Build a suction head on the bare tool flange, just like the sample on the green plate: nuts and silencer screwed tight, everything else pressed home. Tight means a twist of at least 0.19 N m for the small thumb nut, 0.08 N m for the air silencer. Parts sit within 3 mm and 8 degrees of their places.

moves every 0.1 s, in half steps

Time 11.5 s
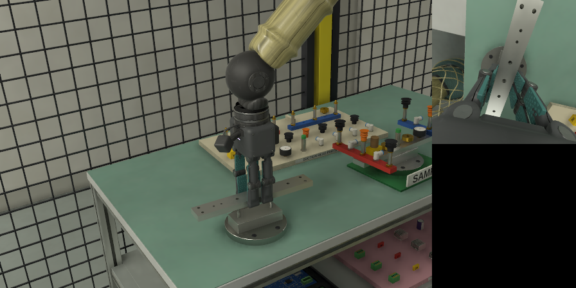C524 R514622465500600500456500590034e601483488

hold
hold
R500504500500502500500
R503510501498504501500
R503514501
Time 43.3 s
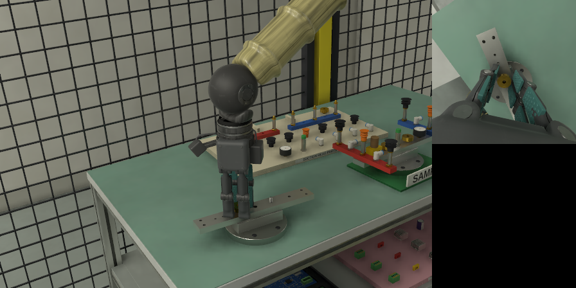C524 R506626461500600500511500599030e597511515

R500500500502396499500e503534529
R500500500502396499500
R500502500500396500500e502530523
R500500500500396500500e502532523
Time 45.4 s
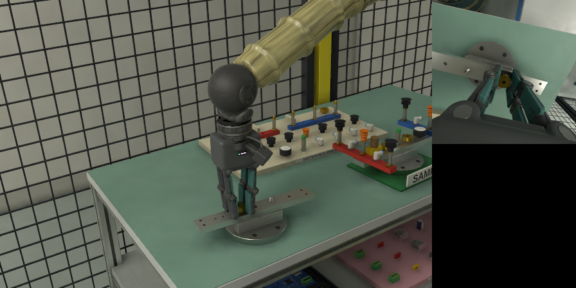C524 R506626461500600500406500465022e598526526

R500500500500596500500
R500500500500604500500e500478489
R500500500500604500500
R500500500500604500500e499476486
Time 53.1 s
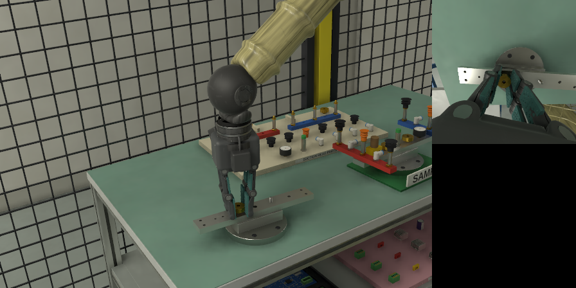C524 R506626461500600500598500522020e596501504

R500500500500502500511
hold
hold
hold
R500490500
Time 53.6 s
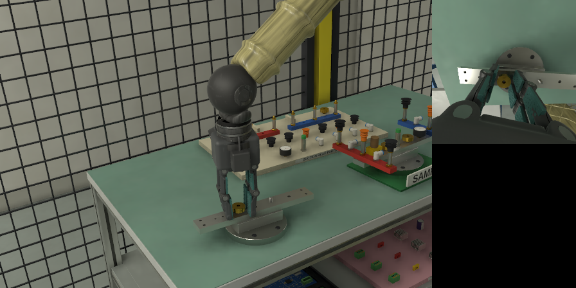C524 R506626461500600500598500521032e596501504

R501476502
R510464520
R522458545500496500504e530468540
R534460571500494500500e540466559
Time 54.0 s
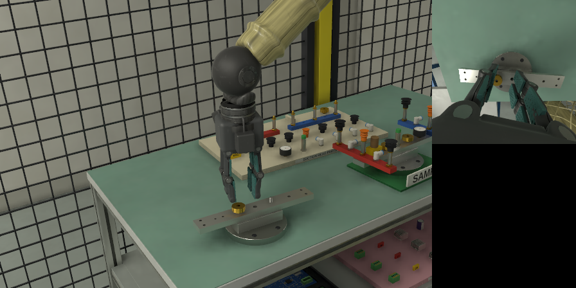C524 R509618468500600500597500523036e600496507

R541470589500492500500e548468567
R543478595500492500500e551472570
R545482594499492498500e551480570
R546484596499492498500e553482570
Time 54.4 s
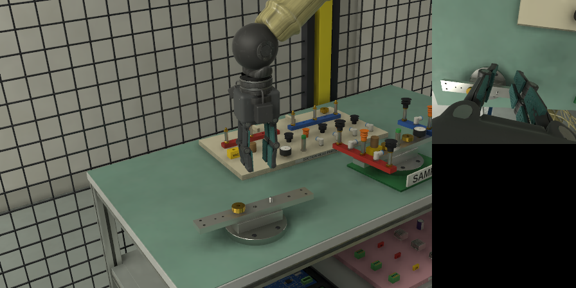C524 R517614486500600500596500528036e611489523

R547488598500492500500e552486568
R547492598502492499500e554490567
R545492598502492499500e554494563
R545494598499492498500e556496560
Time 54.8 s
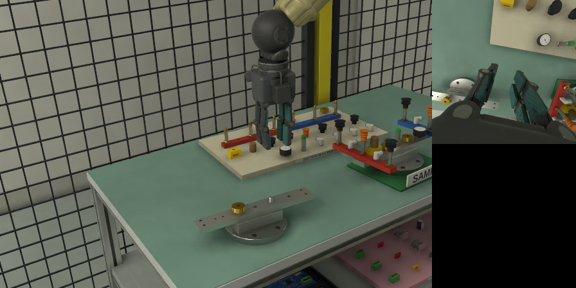C524 R528612510499600500594501534036e623487537

R545494598499492498500e556500560
R547496598502492499500e557502559
R546498596502492499500e558504555
R546498596502492499500e557506553
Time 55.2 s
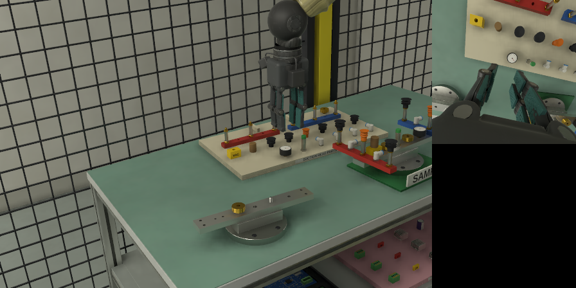C524 R537611529500600500592500540036e636487551

R546500596499492498500e558508550
R547500598500492500500e557510548
R545502598502492499500e559512546
R547500598502492499500e556514545
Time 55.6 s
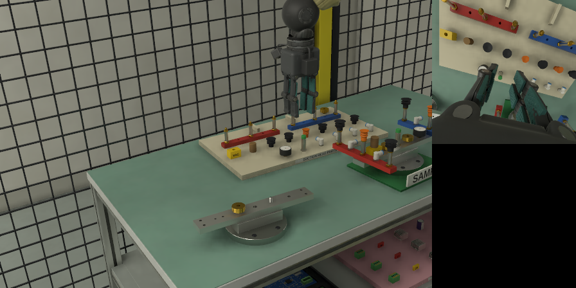C524 R549611553500600500589500546036e649490562

R546502596500492500500e557516542
R544504597500492500500e554518539
R545506598502492499500e552520535
R544506597502492499500e550522534
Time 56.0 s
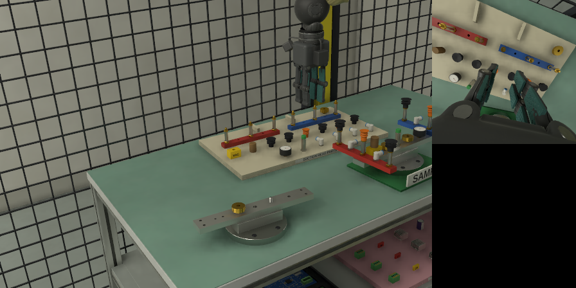C524 R558612575500600500586500551036e662494571

R546508596500492500500e549524532
R546510596500492500500e547526531
R546512596502492499500e543528528
R543516593502494499500e540528525
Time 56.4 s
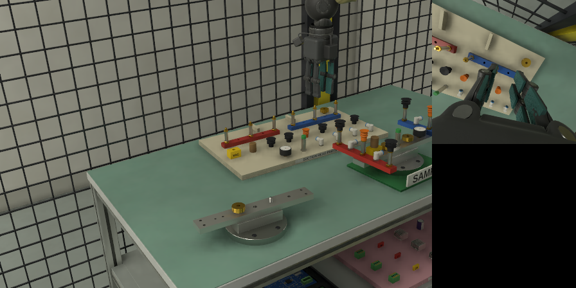C524 R567614593500600500583501556036e672499578

R540520585502494499500e532530522
R531522563502494499500
R518520536
R506514515
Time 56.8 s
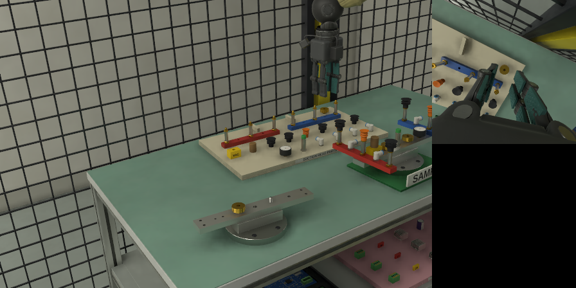C524 R574620608500600500581500559036e677505581

hold
hold
R501498497
hold
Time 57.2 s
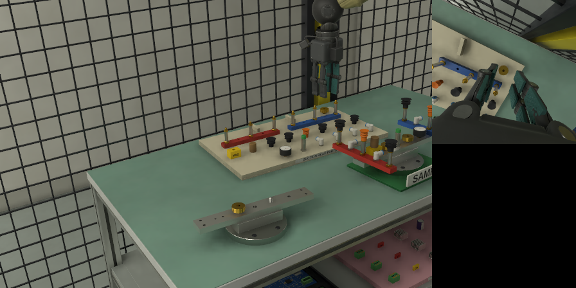C524 R574620608500600500581500559036e677505581

R499508498
R497522499
R497542499
R499560498e484534508
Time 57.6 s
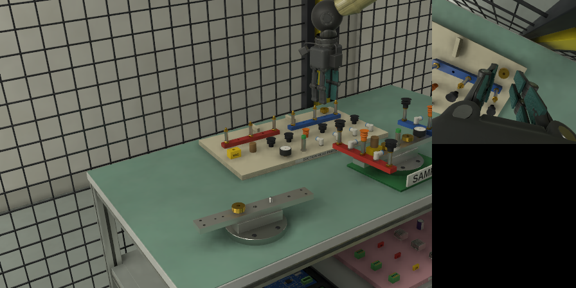C524 R574625608500600500581500559036e675507582

R499558498498500501500
R500540500
R500518500500500500500
R501504497
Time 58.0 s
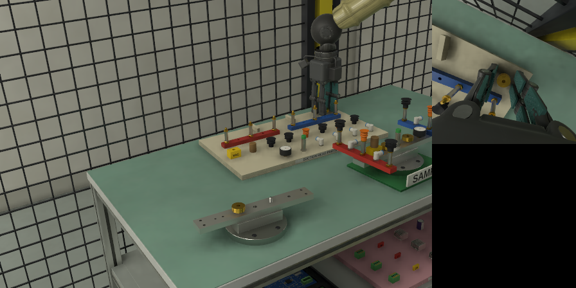C524 R574634608500600499581500559036e673513583

hold
R499500498500500500464
hold
hold
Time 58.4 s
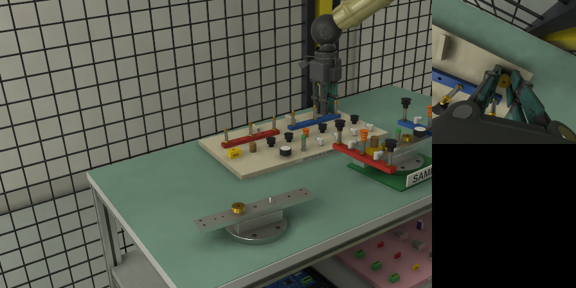C524 R574635608500600499581500559021e673513583

hold
hold
R500498500
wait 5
R499498496
